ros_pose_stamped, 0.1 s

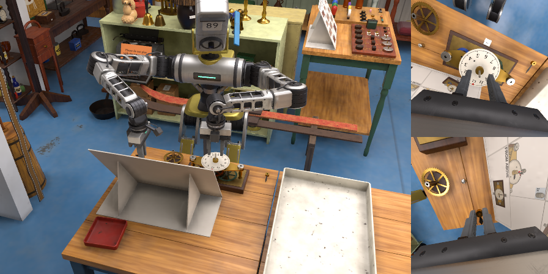R 462 -185 110, 0 0 -100, 100 -4 0, 15. L 424 92 134, 0 0 -100, -8 100 0, 36. Base. Camera 1556 278 1049, -79 -16 -59, -19 98 0
right_pose: {position: {x: 0.4619, y: -0.1855, z: 0.1098}, orientation: {x: -0.721, y: -0.692, z: -0.001, w: 0.000}}
right_gripper: {position: 0.0148}
left_pose: {position: {x: 0.4237, y: 0.0918, z: 0.1339}, orientation: {x: 0.040, y: -0.999, z: -0.002, w: 0.000}}
left_gripper: {position: 0.0358}
base: {forward: 0.0000, left: 0.0000, turn_left: 0.000}

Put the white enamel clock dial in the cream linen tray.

right_pose: {position: {x: 0.4671, y: -0.2246, z: 0.0756}, orientation: {x: -0.721, y: -0.693, z: -0.001, w: -0.001}}
right_gripper: {position: 0.0000}
left_pose: {position: {x: 0.4240, y: 0.0924, z: 0.1089}, orientation: {x: 0.039, y: -0.999, z: 0.000, w: -0.001}}
